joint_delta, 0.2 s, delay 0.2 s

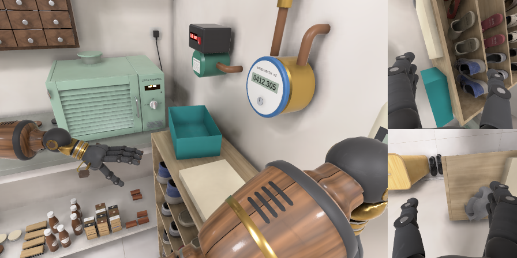R joints 53 0 62 0 -114 -90, 699 -237 1114, 0 0 -100, 0 100 0, 126, tips 0 -75 145, 23 74 147, 0 74 147, -23 74 147. L joints -28 35 122 39 -29 -16, 476 280 1004, 80 -33 -50, -42 29 -86, 126, tips 0 76 145, 23 -74 147, 0 -74 147, -23 -74 147. Torso joints 916. Camera 428 -353 1518, 35 79 -50, 92 -39 3

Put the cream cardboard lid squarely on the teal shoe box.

R501500498500501500500 L634343462465323423492t500489504i500506502m500506502r500506502
